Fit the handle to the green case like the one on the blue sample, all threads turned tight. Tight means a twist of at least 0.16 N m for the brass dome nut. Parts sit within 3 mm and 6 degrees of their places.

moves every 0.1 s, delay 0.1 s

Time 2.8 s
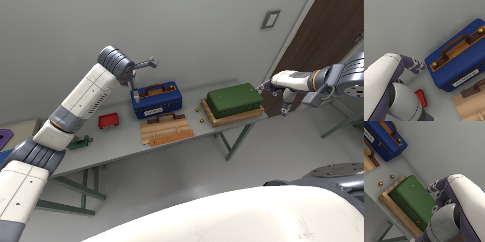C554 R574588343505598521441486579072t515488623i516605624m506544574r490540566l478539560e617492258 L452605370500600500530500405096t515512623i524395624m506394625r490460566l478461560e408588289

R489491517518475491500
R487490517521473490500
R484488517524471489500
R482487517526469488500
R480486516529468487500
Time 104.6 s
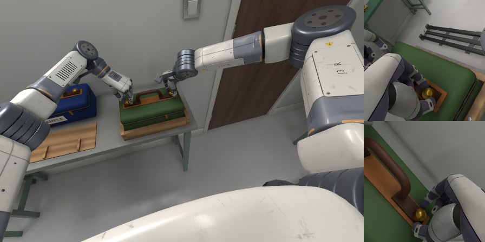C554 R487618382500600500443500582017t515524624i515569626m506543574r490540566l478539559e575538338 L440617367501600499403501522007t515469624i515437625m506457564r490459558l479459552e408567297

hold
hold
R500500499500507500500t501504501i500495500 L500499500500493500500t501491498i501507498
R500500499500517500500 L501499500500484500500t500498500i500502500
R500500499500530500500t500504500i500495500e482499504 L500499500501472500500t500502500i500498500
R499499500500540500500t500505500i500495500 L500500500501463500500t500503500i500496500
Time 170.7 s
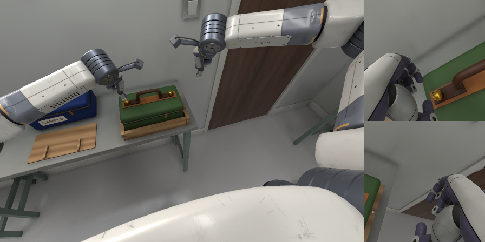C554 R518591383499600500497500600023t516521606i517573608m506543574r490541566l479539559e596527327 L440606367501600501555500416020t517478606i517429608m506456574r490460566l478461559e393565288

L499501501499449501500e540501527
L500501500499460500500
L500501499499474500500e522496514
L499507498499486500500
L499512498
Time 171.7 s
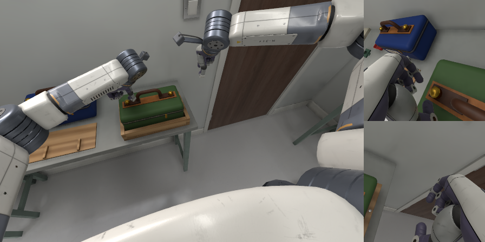C554 R519590383499600500497500600023t516521606i517573608m506543574r490541566l479539559e597527327 L440613367500600500593500464020t517478606i517429608m506456574r490460566l478461559e407568296

hold
L499506502
L498512503
L498514503
L498513503
L499511502
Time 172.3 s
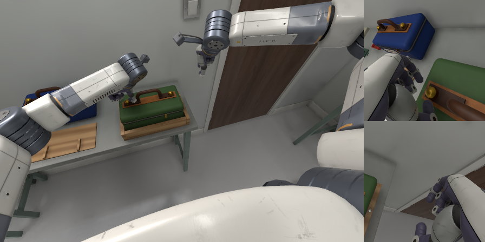C554 R519590383499600500497500600023t516521606i517573608m506543574r490541566l479539559e597527327 L439618368500600500593500464020t517478606i517429608m506456574r490460566l478461559e408571296

L500510500
hold
L500502500
hold
Lt500495500i500505500
hold
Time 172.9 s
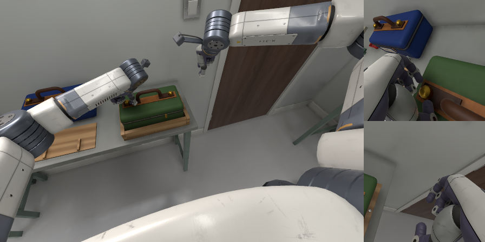C554 R519590383499600500497500600023t516521606i517573608m506543574r490541566l479539559e597527327 L439621368500600500593500464020t517478606i517429608m506456574r490460566l478461559e408572296

Li500505500
Lt500498500i501505500
Lt500498500i501505500
Lt500503500i501505500
Li500503500
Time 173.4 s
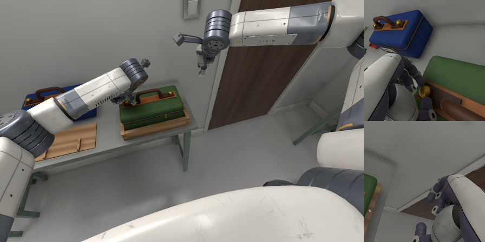C554 R519590383499600500497500600023t516521606i517573608m506543574r490541566l479539559e597527327 L439621368500600500593500464010t517472606i518437608m506456574r490460566l478461559e408572296

Lt500498499i500503498m500500499
Li500503498m500500498r500500498l501500499
Lt500495499m500500497l501500498
Lt501496499i501504498r500500497
Li501505498m500500498l500500498
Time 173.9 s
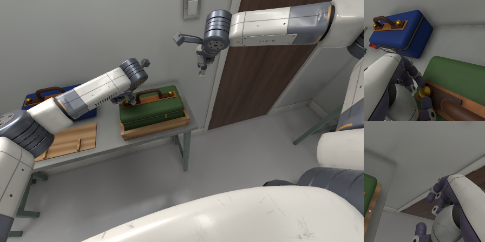C554 R519590383499600500497500600023t516521606i517573608m506543574r490541566l479539559e597527327 L439621368500600500593500464009t517471606i518438608m506456572r490460564l479461558e408572296

Lt500496499i501507498m500500498r500499498
Lt500496498i501508497m500500498l500499498
L500501500499504500500t500495498m500500498r500499498
L500501500499511500500i502509496e491495497
L499501500500516500500t500494497m500500499l500500499
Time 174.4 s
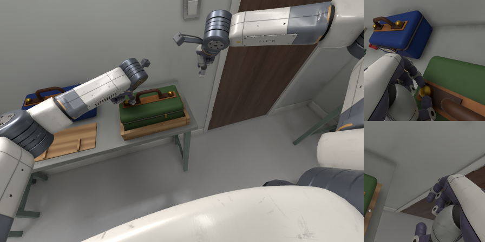C554 R519590383499600500497500600023t516521606i517573608m506543574r490541566l479539559e597527327 L439621368500600500592500460008t518470607i518437608m506456569r490459561l479460555e406571295

L499501500500517500500t500493497i502510495m500500499r500500499
L500501501500517500500
L500501501500518500500t500492496i502511494m500500498r500499499l500500499
L500501501500518500500
L500501500500518500500t500491495i502512493r500499498l500499499
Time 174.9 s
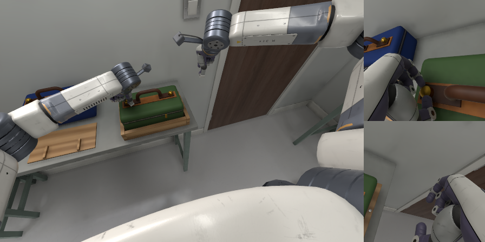C554 R519590383499600500497500600023t516521606i517573608m506543574r490541566l479539559e597527327 L439621368500600500575500433008t518470607i518438608m506456567r490458560l478460554e399570291

L500501501500518500500e486495491
L500501501500517500500t499490495i502514493m500499499l501499499
L500501501500513500500t500489494
L500501500500507500500t499488494i503515492m500499498r499500499l500500499
hold
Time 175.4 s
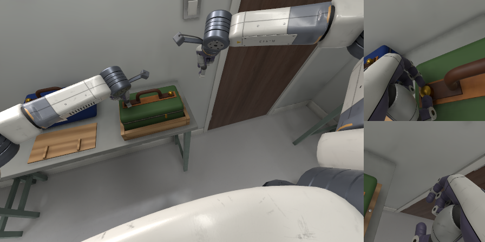C554 R519590383499600500497500600023t516521606i517573608m506543574r490541566l479539559e597527327 L439621369500600500553500415009t519470607i518438608m506455565r490458558l479459553e393568287

hold
Lt499486493i503516491m500500499r500499499l500500499
L500501500500503500500
L500501501500510500500
L499501501500515500500
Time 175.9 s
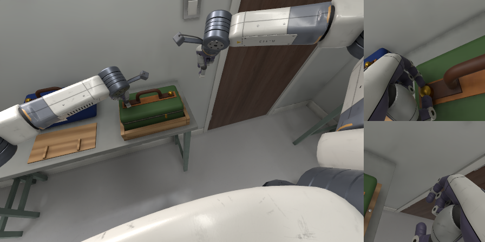C554 R519590383499600500497500600023t516521606i517573608m506543574r490541566l479539559e597527327 L438621368500600500549500413009t518470607i518437608m506455564r490457557l478459552e392568286

L499501501500517500500
L499501501500517500500
L499501501500517500500
L499501501500517500500e491495493
L499501501500517500500
